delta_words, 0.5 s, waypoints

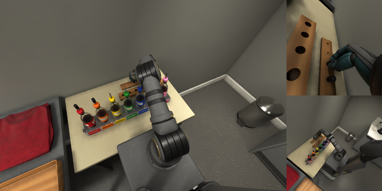R -68 700 613, 0 100 0, -99 0 17, 6, tips 12 30 105, 18 50 106, 4 46 105. Base. Camera 734, 0 83 56, 100 0 0

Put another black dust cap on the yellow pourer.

R left 1 up 33 near 1 close 6t501510497i499492498m500498499 B500500500
